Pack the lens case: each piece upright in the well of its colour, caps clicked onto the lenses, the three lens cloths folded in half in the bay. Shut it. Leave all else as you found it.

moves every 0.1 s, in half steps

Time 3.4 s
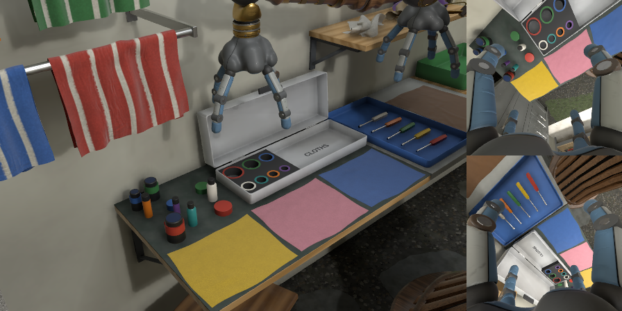C531 R628615558500600500432500427196t500390679i609500679m500609679r391500679e723579531 L506614493500600500568500573195t500610679i610500679m500390679r390500679e608551517

L507498500 B500504498
L509500499500498500500 B500505498
L509498499 B501506498
L510498501 B501507497
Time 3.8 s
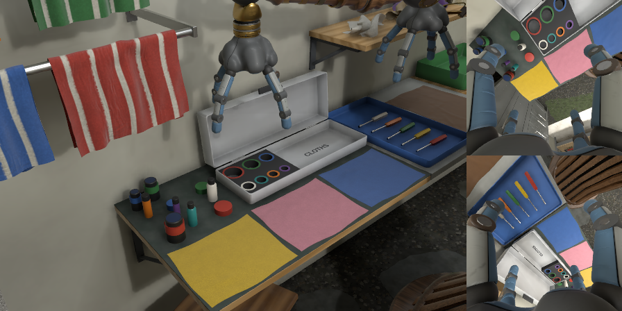C531 R627615557500600500431500428196t500390679i609500679m500609679r391500679e722579530 L506614493500600500568500573195t500610679i610500679m500390679r390500679e608551516

R502500499 L513500501 B501508496
L516500502500498500500 B500509496
L516498502 B500510496
L517496500500498500500 B501511495
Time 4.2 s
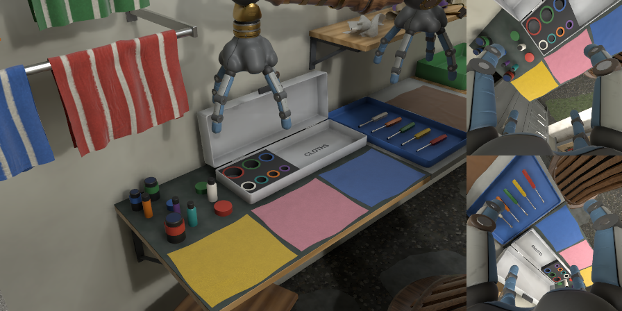C531 R625615555500600500430500428196t500390679i609500679m500609679r391500679e719579527 L507614493500600500568500573195t500610679i610500679m500390679r390500679e608552515

L517498500500498500500 B501511495
L517500503500498500500 B501512495
L518500502500498500500 B501513494
L521498502500498500500 B501514493
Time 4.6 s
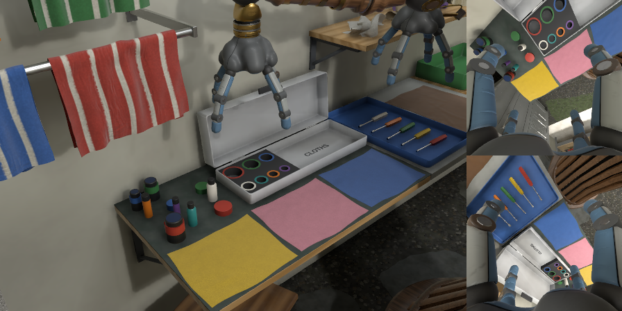C531 R622615553500600500429500430196t500390679i609500679m500609679r391500679e716579522 L506614493500600500569500573195t500610679i610500679m500390679r390500679e609552513

L523498501500496500500 B501515494
L523498501 B501515494
L523498501502498499500 B501515493
L524500502502498499500 B501516493
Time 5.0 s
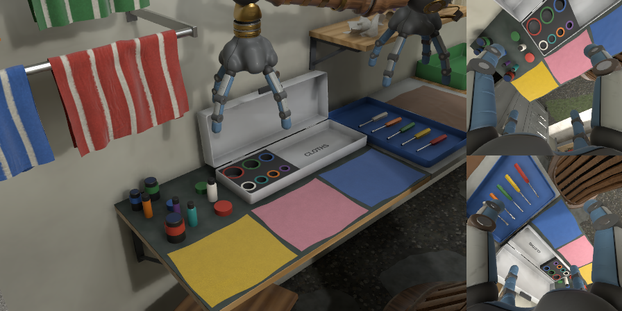C531 R619615549500600500427500431196t500390679i609500679m500609679r391500679e712579517 L507614493500600501569500573195t500610679i610500679m500390679r390500679e609553510

L525500504499496498500 B501516493
L524498502 B501516493
L524498502500498500500 B501517492
L525498503500496500500 B501517492
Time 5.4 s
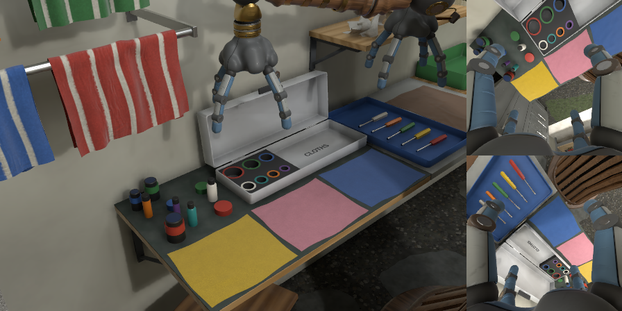C531 R615615546500600500426500433196t500390679i609500679m500609679r391500679e708579512 L507614493500600500568500573195t500610679i610500679m500390679r390500679e610553507

L524498502 B501517493
L525500503500498500500 B502517493
L525500503500496500500 B502517493
L522498502 B501516493
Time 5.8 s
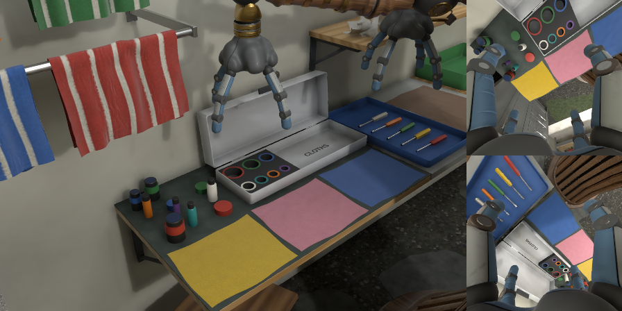C531 R611615543500600500425500434196t500390679i609500679m500609679r391500679e703579507 L506614493499600500568500573195t500610679i610500679m500390679r390500679e610553504

L523498502 B501516493
L524498504500498500500 B501515493
L524498504500496500500 B501515493
L521498500 B501515493
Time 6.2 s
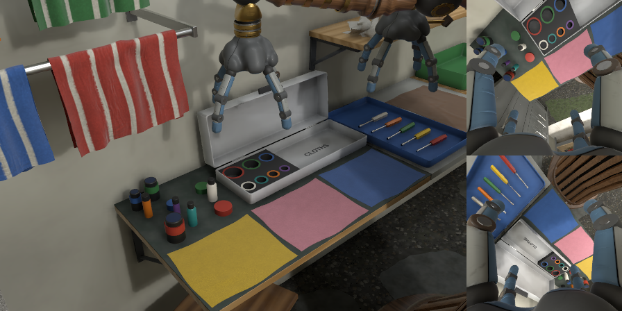C531 R608615540500600500423500436196t500390679i609500679m500609679r391500679e698579502 L507614493499600500568500573195t500610679i610500679m500390679r390500679e611553501

L520498502502498499500 B501515494
L520500501 B501514494
L520500501499498498500 B501513494
L517498501499496498500 B501512495
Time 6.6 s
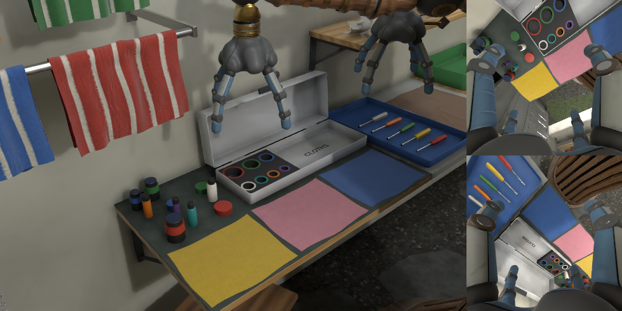C531 R604615537500600500422500438196t500390679i609500679m500609679r391500679e694579497 L506614493500600500568500573195t500610679i610500679m500390679r390500679e610552498

L517498501 B500511495
L517498501 B500510495
L517498501500498500500 B501509496
L514498501 B501509497
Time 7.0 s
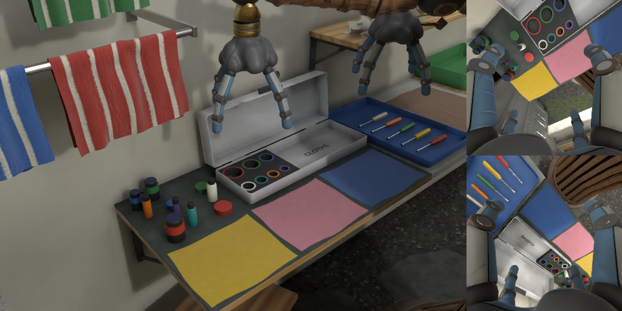C531 R602615535500600500421500439196t500390679i609500679m500609679r391500679e691579494 L507614493500600500568500573195t500610679i610500679m500390679r390500679e610551497

L510500502 B500508497
L508500500 B500506497
L509498498500498500500 B501505497
L510498499 B501505498
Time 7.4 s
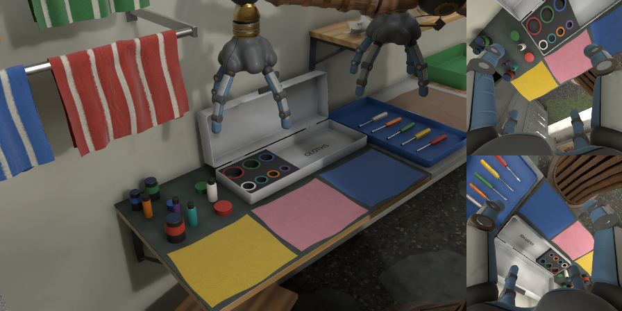C531 R600615534500600500421500439196t500390679i609500679m500609679r391500679e689579492 L506614493500600500568500573195t500610679i610500679m500390679r390500679e610551495

B500504498
L504500499
hold
hold
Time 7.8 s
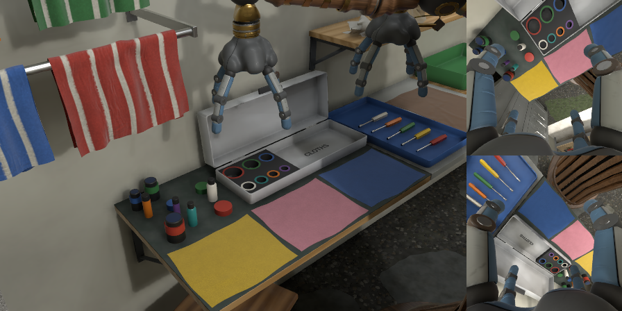C531 R600615534500600500420500440196t500390679i609500679m500609679r391500679e689579491 L506614493500600500568500573195t500610679i610500679m500390679r390500679e610550495

hold
hold
hold
hold
R500504497 L500504497
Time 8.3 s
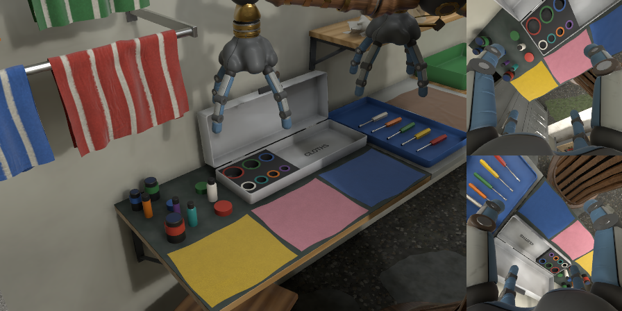C531 R600615534500600500420500440196t500390679i609500679m500609679r391500679e689579491 L507614493500600500568500573195t500610679i610500679m500390679r390500679e610550495

R501514499e497516503 L501514499e499516501
R503528497e497534503 L501528499e499532501
R501540499e499542501 L501540499e499542501
R501550499e500540500 L501550499e499542499
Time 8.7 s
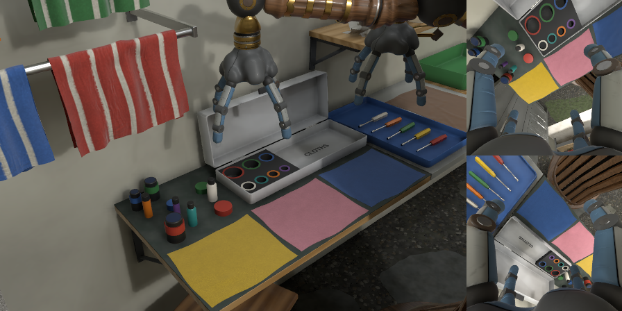C531 R600623534500600500420500440196t500390679i609500679m500609679r391500679e689585491 L507622493500600500568500573195t500610679i610500679m500390679r390500679e610556495

R500550497e500540500 L501550499e499542499
R500542497e497540500 L500542497e497540500
R501536499e496540501 L500536497e499540501
R501536499e497540503 L500536497e499540501
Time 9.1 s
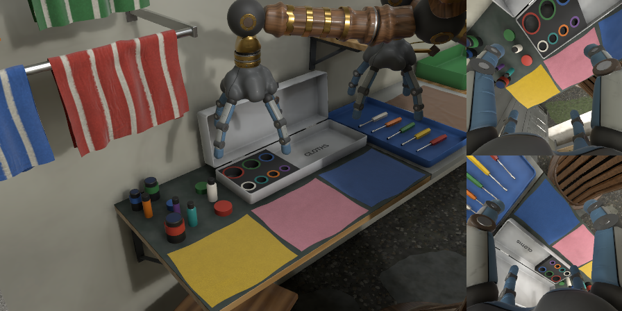C531 R600632534500600500420500440196t500390679i609500679m500609679r391500679e689593491 L507631493500600500568500573195t500610679i610500679m500390679r390500679e610565494

R500538497e497540503 L501536499e499540501
R500540497e497540503 L501538499e499540501
R501538499e499540501 L501540499e499540501
R501538499e499540501 L501538499e499540501
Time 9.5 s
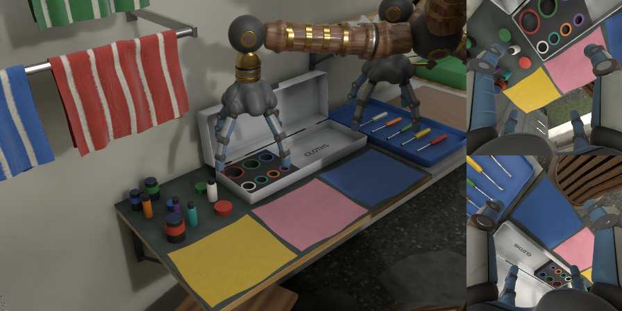C531 R600641534500600500420500440196t500390679i609500679m500609679r391500679e689602491 L507640493500600500568500573195t500610679i610500679m500390679r390500679e610574494

R501538499e497540503 L500536497e499540501
R501532499e494540503 L500532497e497540503
R501520499e493536504 L501520499e497532503
hold
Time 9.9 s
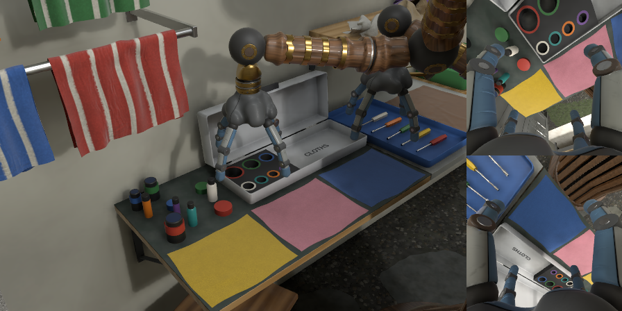C531 R600648534500600500420500440196t500390679i609500679m500609679r391500679e689611491 L507646493500600500568500573195t500610679i610500679m500390679r390500679e610583495

hold
R500498497
hold
hold
L499502499500514500500t500496500i496500500m500504500r504500500
